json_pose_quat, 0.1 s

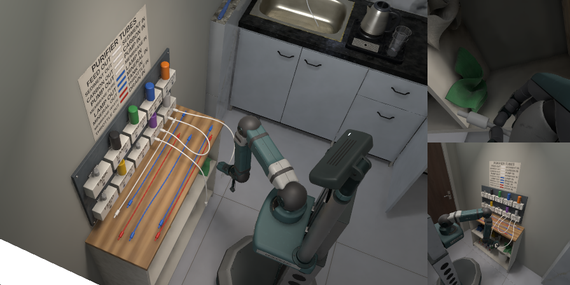R 420 -308 621, 0 -48 -88, 98 -17 9, 0, tips 18 37 107, 19 53 108, 7 45 63. Base. Camera 115 889 2517, 18 -57 -80, -92 -38 6
{"arm": {"position": [0.420, -0.308, 0.621], "rotation": [0.189, 0.750, 0.614, -0.157], "gripper": 0.000, "thumb": [0.018, 0.037, 0.107], "index": [0.019, 0.053, 0.108], "middle": [0.007, 0.045, 0.063]}, "base": [0.000, 0.000, 0.000]}

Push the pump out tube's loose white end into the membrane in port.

{"arm": {"position": [0.414, -0.285, 0.672], "rotation": [0.112, 0.823, 0.551, -0.086], "thumb": [0.020, 0.051, 0.098], "index": [0.022, 0.039, 0.099]}, "base": [0.000, 0.000, 0.001]}
